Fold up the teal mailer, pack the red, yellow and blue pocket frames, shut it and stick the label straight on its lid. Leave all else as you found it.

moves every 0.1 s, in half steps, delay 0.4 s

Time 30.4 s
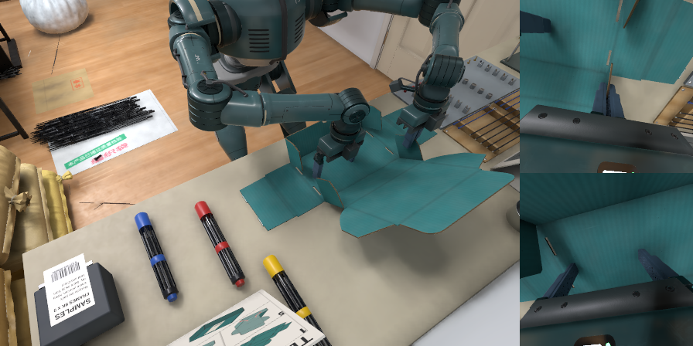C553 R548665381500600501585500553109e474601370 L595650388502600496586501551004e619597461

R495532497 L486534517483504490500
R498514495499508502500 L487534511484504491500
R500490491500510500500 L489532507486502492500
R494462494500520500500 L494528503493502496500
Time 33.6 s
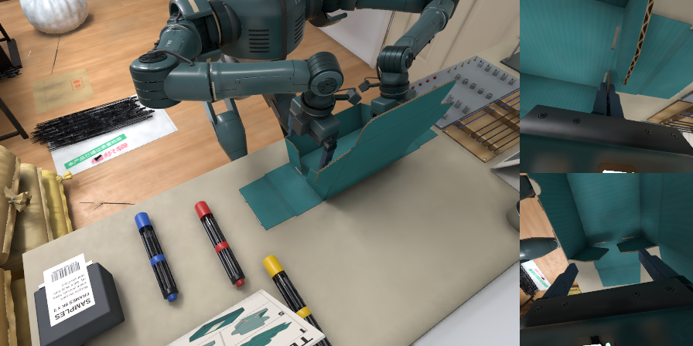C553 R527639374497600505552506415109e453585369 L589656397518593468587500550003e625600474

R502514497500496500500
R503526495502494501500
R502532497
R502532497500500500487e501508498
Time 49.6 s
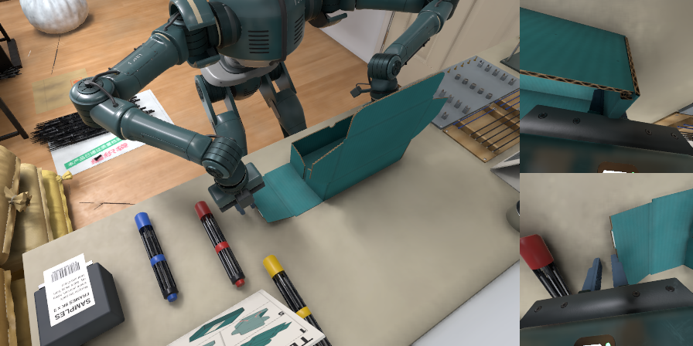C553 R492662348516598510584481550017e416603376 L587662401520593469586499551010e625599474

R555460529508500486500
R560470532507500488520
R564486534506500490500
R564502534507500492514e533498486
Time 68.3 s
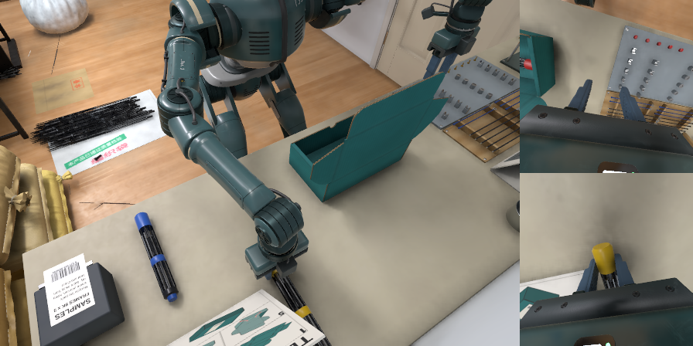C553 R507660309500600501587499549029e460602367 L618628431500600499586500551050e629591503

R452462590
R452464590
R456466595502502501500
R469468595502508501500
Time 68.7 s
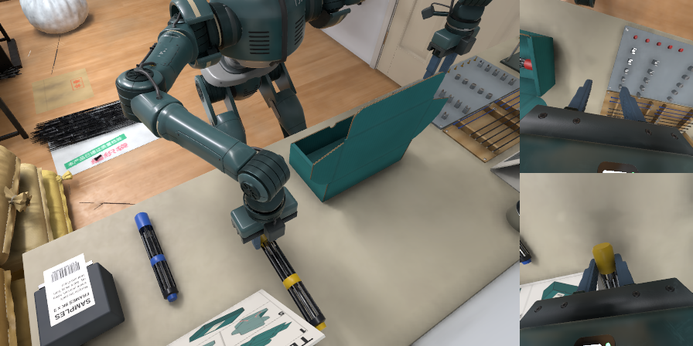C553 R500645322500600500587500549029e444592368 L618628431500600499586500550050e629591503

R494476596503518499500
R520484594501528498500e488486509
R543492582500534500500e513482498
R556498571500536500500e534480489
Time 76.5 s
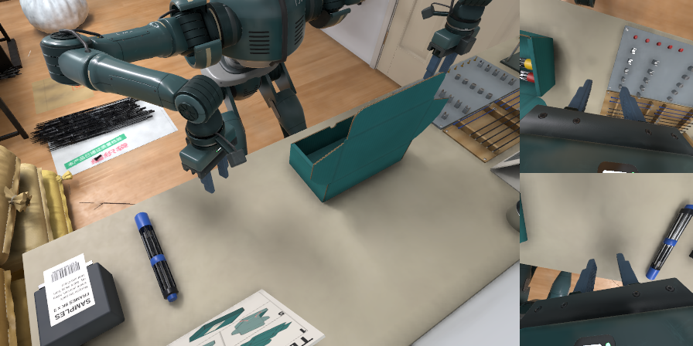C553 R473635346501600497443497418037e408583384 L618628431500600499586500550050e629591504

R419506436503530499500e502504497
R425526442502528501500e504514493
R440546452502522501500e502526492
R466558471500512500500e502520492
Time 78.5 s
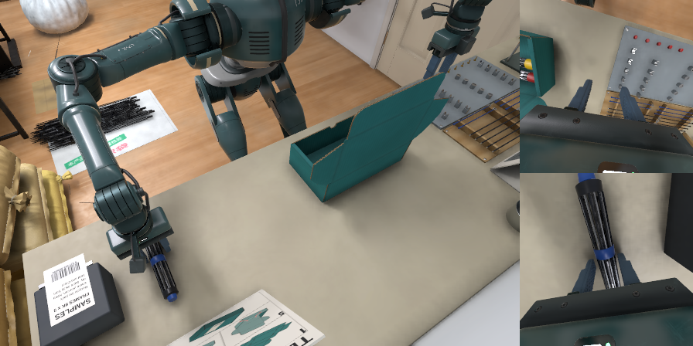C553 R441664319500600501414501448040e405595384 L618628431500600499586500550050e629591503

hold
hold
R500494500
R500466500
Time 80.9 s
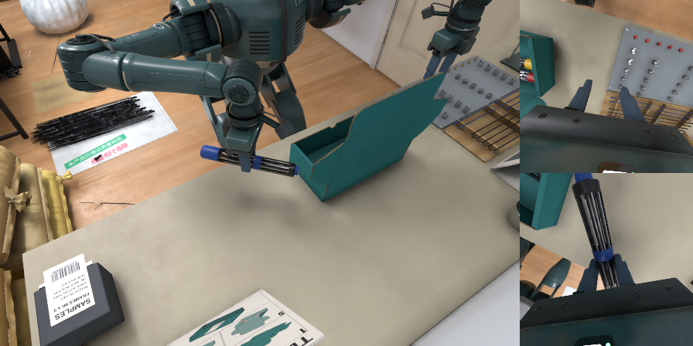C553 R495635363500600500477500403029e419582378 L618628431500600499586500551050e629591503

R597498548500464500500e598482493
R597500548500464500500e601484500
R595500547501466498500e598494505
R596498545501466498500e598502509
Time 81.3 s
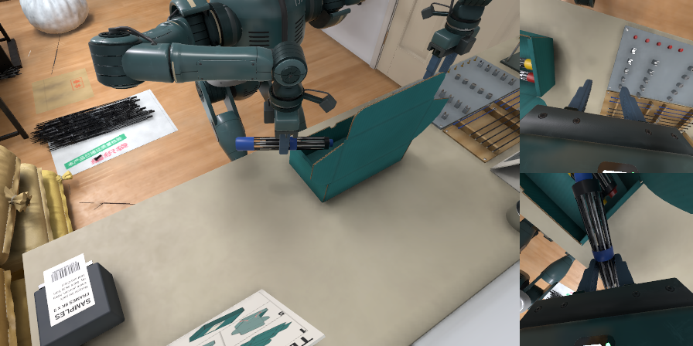C553 R515635375500600500505500400029e437577373 L618628431500600499586500550050e629591503

R595502544498466499500e597504516
R581518539498470499500e584510518
R563534531500476500500
R535546515501486498500
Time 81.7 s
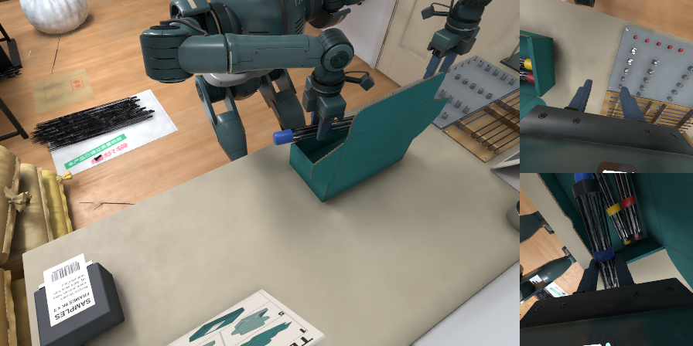C553 R536635386499600501532501405029e460574373 L618628431500600499586500550050e629591503

R511554504
R498556499
R498558499
R498566499
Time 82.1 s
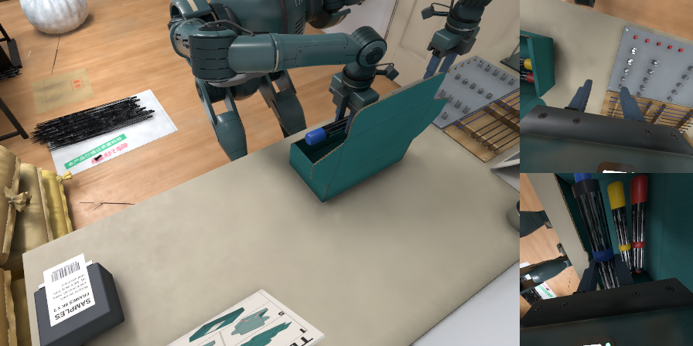C553 R553640395499600501551501414029e479577376 L618628431500600499586500550050e629591503

R498572499
R498556499
R500530500
R500510500
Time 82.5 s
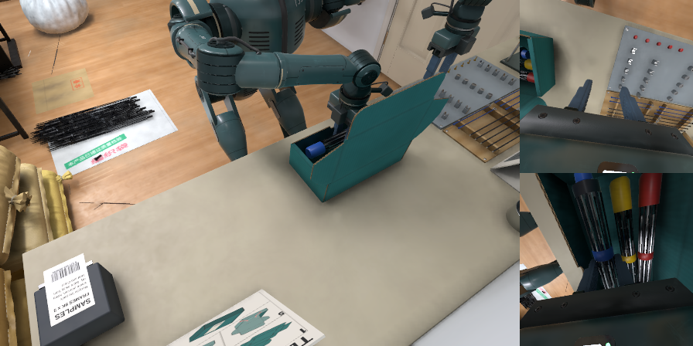C553 R553654395500600501551501414029e481583375 L618628431500600499586500550050e629591503

hold
hold
hold
hold
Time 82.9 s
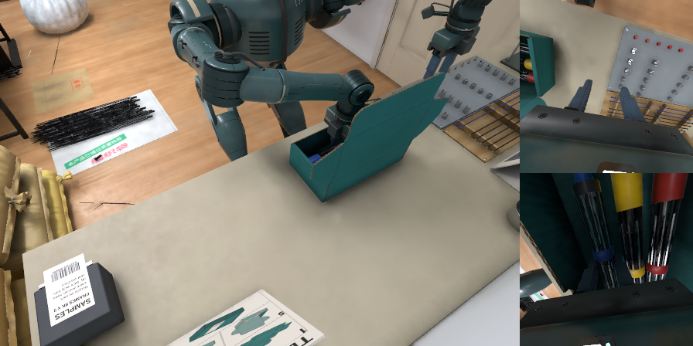C553 R553664395500600501551501414029e483589374 L618628431500600499586500550050e629591503

R500500500499500502510 L491486474500510500506
R500492500499500502508 L482470446500518500514
R500460500 L476462429500524500500
R500426500e490458506 L473458422500528500509
R499414502e491454508 L472456420500528500500
R498418499e486458508 L471456417500528500508
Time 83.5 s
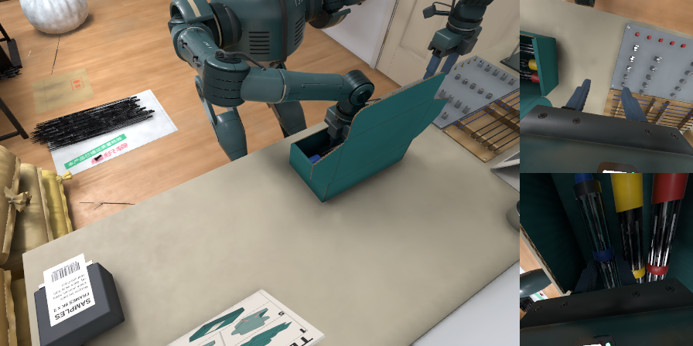C553 R553664395499600501551501414039e483589374 L617625427500600499589500546060e629590501

R487416495500492500500 L473458418498530499500
R475416488500482500505 L474458423498528499506
R460442482500472500500 L476462433500524500500
R449476476500466500508 L480472445500518500500
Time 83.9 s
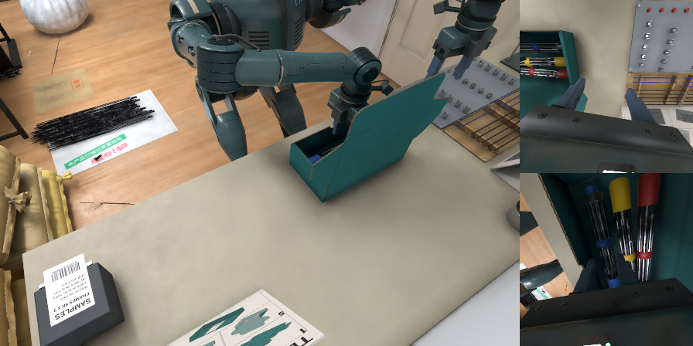C553 R553648395499600500551501414037e481582375 L611616410500600500596500527077e625584483

R446492474502464501500 L490486469498510499500
R446496474502462501504 L498496492498504499500
R448496475500462500500 L502500501
R446496474500464500503
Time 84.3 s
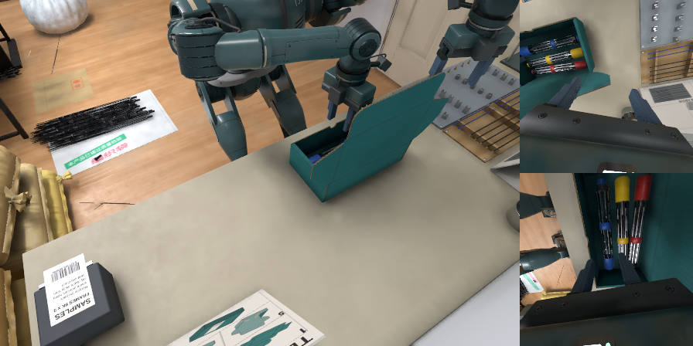C553 R546634391500600500565500424045e474575375 L605607394499600500600501507087e616579465

R446498474500464500500
R446498474500462500504
R444496473499462502500e445506499
R447496472499462502503e446504502
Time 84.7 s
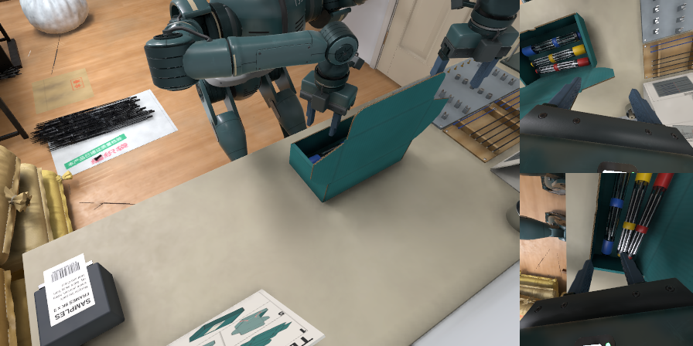C553 R534632385500600500584500445052e461577372 L604606391500600499600500504087e614577462

R447496472500462500500 L500500500
R446498474500464500504
R448496475500464500500
R453494473500462500503
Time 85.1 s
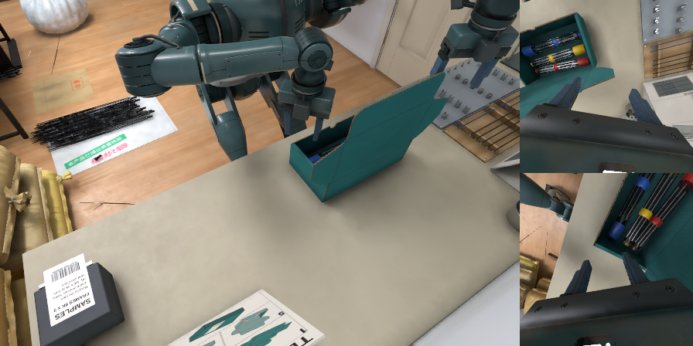C553 R522632379500600500596500471059e448580371 L604606391500600499600500504087e614577462

R467490472499462502500
R484484471499462502504
R503476470500462500500
R519472470500462500503
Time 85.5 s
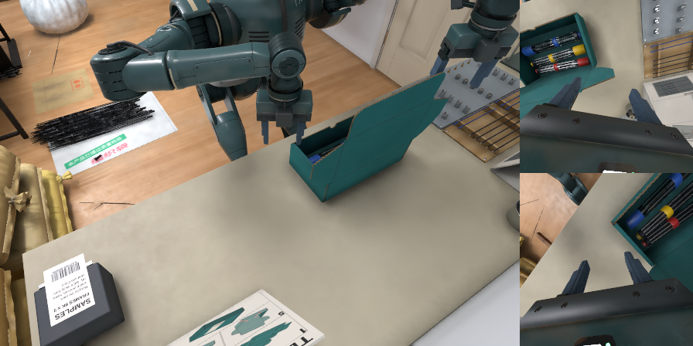C553 R510631373500600500600500500066e436583371 L604606391500600499600500504087e614577462

R532468468500462500500
R539466467500464500504e546480496
R538466469500464500500
R538466469497462501503
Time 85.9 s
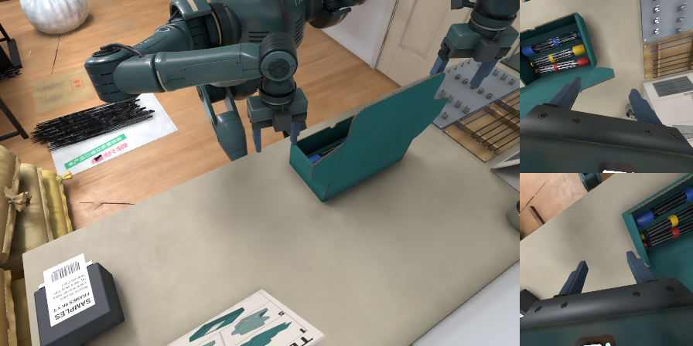C553 R508626366500600501596500529073e433584372 L604606391500600499600500504087e614577462

R538466469498462499500
R539466467500462500504
R539466467500462500500
R538468469498464499500
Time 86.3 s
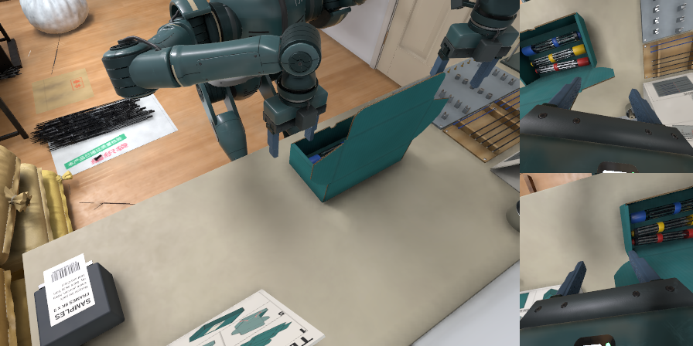C553 R517619359500600501584500555080e443581371 L604606391500600499600500504087e614577462

R532470472498468499500
R526476478498474499500
R516486488498486499500
R505496496500496500503
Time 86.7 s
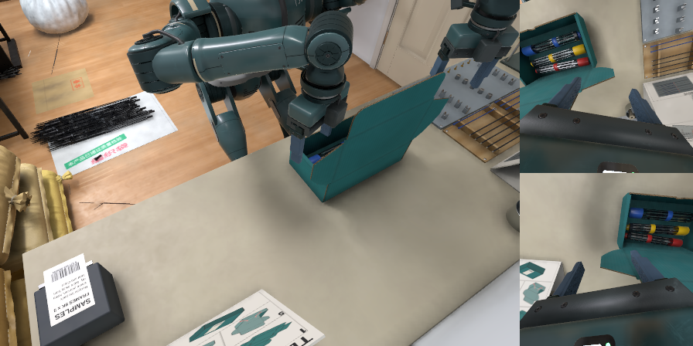C553 R525612352500600501565499576084e454578371 L604606391500600499600500504087e614577462

hold
hold
hold
hold
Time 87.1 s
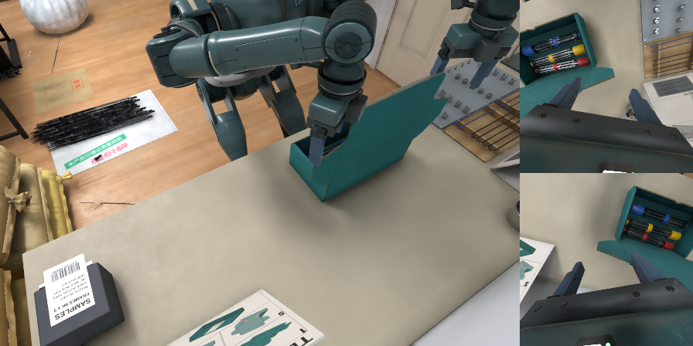C553 R530607349500600501552499585084e463576372 L604606391500600499600500504087e614577462

R500532500500500500489 L500530500500500500489
R501560498500500500474 L501560498500500500474
R501566498 L501566498
R500552500498500499463 L497552501500500500467
R497528501 L499528502
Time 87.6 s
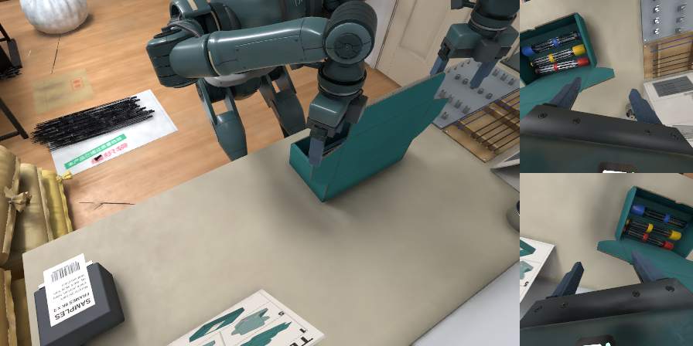C553 R530608349500600501552499585087e463576372 L604607391500600499600500504087e614577462

R498508503500500500472 L498508503500500500476
R497500510498504499500 L493500508497496498500
R496500516493508496482 L490500513493492496486e510490524
R498500524491512492500 L482500515489488496500e512492527
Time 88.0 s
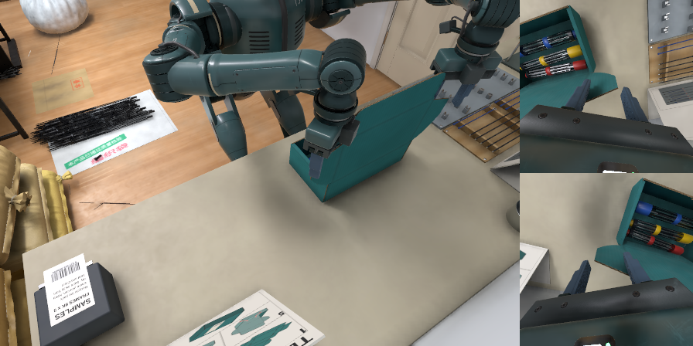C553 R530621348500600500552500585055e460582370 L604620391500600500600500504051e617583463

R503500531492516491491e471490502 L473500515489484496492
R506502533492520491500 L470502513488480498500
R508504534492522491493 L467502509486478497492
R513502535493522492500 L464500507489478499493
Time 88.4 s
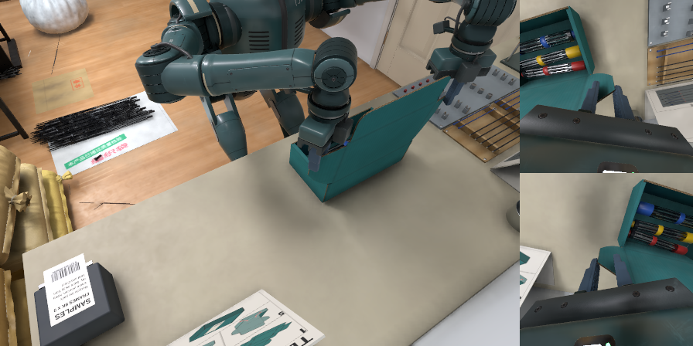C553 R528621350501600496556502583026e457583370 L603620394503600496600498509025e618583466

R514502533497522494500 L463502504493478501500
R522502535501522494500 L458502497495478504500
R529500535504522493504 L455500491496478507504
R533500530505522491500 L458500485495478509500
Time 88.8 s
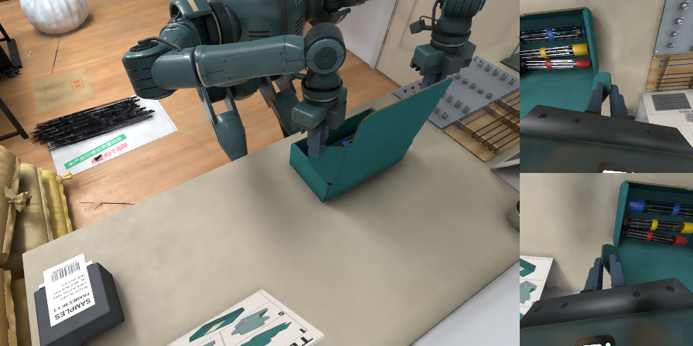C553 R529621358507599489568504573013e451581370 L597620397507599488597496524013e621582471

R535500524506522490511 L462500481494478510511
R539500517506516490500 L467500477492482509500
R541500512504510489515 L468500471491488508515
R542502507501506487500 L473500466489496508500
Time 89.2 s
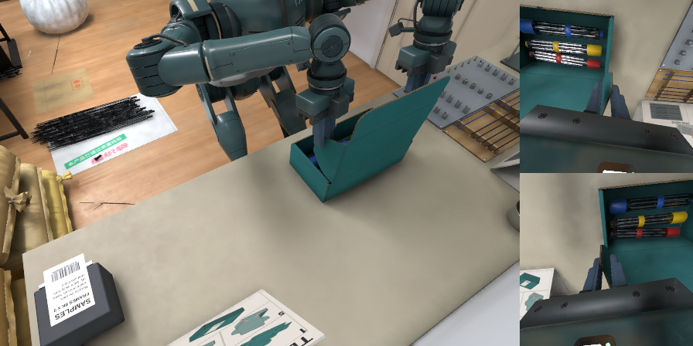C553 R534621365510599488580500561016e453580370 L588620396506599485592500540016e620581470

R537502503498502487506 L479500468488500505505
R526502499499500490500 L489502478491500504500
R513500498498500495500 L496502491495500502500
R486500504502500505500 L505500512505500498500
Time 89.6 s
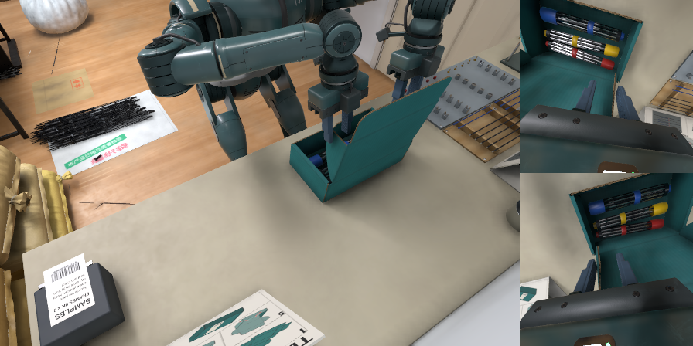C553 R542621368516598490586491551040e458580371 L581620391502598480586509550041e618581466

R465500505505498519500 L512500532518502496500
R452500496507496525500 L527500538525504493500
R447498479507494525507 L544498536525506493508
R443482463509496517500e480488503 L558482531519504499500e506488517
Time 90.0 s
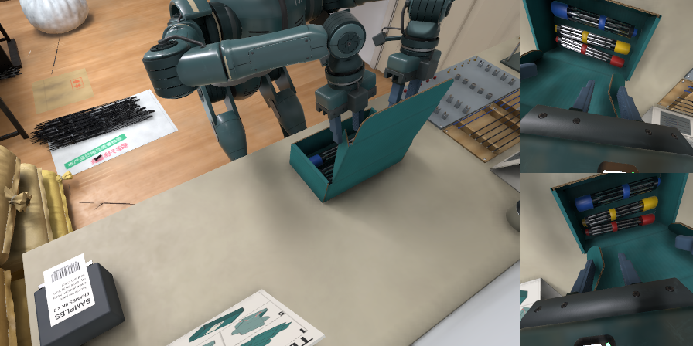C553 R546621369521597488585488551043e460581371 L579620387500597475586513550042e617582464

R445460460510500510512 L565462527514500503518
R453438473510508506500 L547440527510490506500
R467430489509518505508e492466514 L522424522509484505500e486452513
R483450486503528502500e499468513 L494410506502492501500e469430506
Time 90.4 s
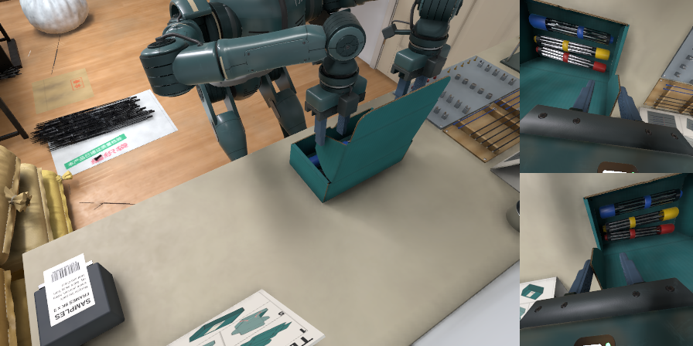C553 R536620366504600494585499553050e459580371 L586619395503600492588501548046e617581465

R494480478500532500507 L471406486494504494500e457430492
R497496473500534500500 L458418465492508493500e445436476
R498498471500536500506 L453432446491506495500e435444461
R498496471500536500500 L452452427491504495500
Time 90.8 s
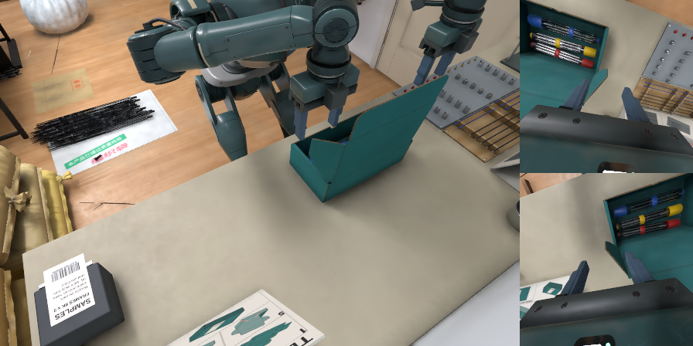C553 R527607361500600500589500545066e455574372 L594605400500600499584501555060e617575469

R497496473500532500505 L454476414491502495500
R498498476500528500500 L462498417
R499498481500524500500 L477508432497500498500
R500498488499514502500 L489508459
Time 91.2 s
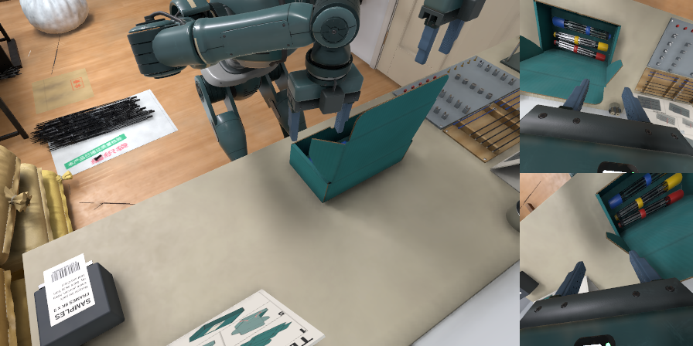C553 R526606355500600501598500519079e456572374 L585588391504600493586501551060e605560464

L496504486
hold
hold
L504500493
